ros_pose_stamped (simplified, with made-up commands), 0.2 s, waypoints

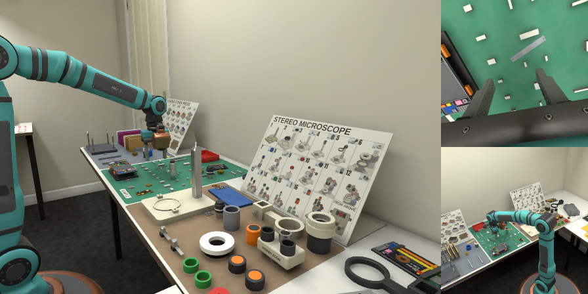R 568 -253 842, 0 2 -100, 67 -74 -1, 66. Base. Camera -507 -795 1182, 94 22 -24, 23 -97 0
pose: {position: {x: 0.5675, y: -0.2530, z: 0.8423}, orientation: {x: -0.934, y: -0.358, z: -0.002, w: 0.008}}
gripper: {position: 0.0657}
base: {forward: 0.0000, left: 0.0000, turn_left: 0.000}

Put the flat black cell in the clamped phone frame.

pose: {position: {x: 0.6023, y: -0.3391, z: 0.8378}, orientation: {x: -0.943, y: -0.334, z: 0.001, w: 0.003}}
gripper: {position: 0.0687}
base: {forward: 0.0000, left: -0.0003, turn_left: 0.000}
